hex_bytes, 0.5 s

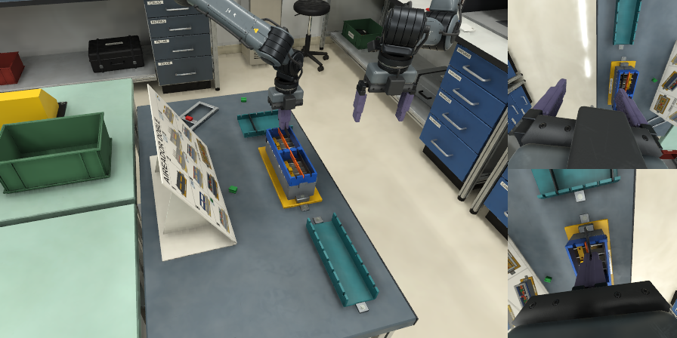R 101 654 930, 1 100 -3, 97 0 25, 2. L 302 477 721, 0 100 0, -100 0 -5, 94. Base. Camera 1631, 1 67 74, 100 -1 0

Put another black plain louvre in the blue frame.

2526E38258087CC7E5FFF800800800800800800000800800800
